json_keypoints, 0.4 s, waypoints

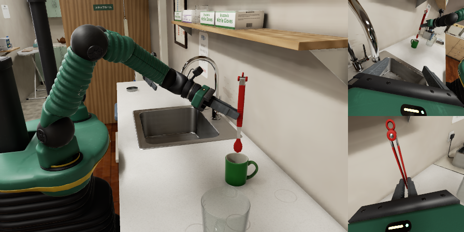R 636 -244 1170, 78 -46 -42, -51 -86 0, 11. L 496 321 1136, 38 -83 -40, -91 -42 1, 110. Base. Camera 273 -1043 1499, 18 92 -36, 98 -20 -3
{"right": {"points": [542.8, -188.3, 1220.4, 644.3, -230.6, 1170.0, 628.5, -257.3, 1170.0]}, "left": {"points": [451.1, 421.2, 1184.8, 437.4, 294.1, 1137.1, 555.4, 348.5, 1135.3]}, "base": [0.0, 0.0, 0.000]}

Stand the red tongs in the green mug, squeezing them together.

{"right": {"points": [544.1, -189.1, 1220.8, 644.8, -232.9, 1170.5, 630.6, -256.6, 1170.5]}, "left": {"points": [451.1, 421.4, 1184.7, 437.4, 294.2, 1137.1, 555.5, 348.6, 1135.2]}, "base": [0.1, 0.2, 0.000]}
